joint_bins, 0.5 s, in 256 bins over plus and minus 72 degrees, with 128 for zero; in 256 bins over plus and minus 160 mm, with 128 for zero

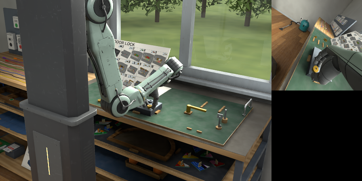R joints 18 8 105 40 -111 -80, 487 -4 67, 0 0 -100, 21 98 0, 31, tips 19 31 148, 31 81 150, 8 81 150, -13 49 79. Torso joints 731. Base. Camera -799 -758 735, 78 51 -37, 55 -83 1

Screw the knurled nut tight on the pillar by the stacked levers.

128 128 129 128 128 128 49 128 131 129 129 122 129 128 124 128 128 128 128 128 128 128 128
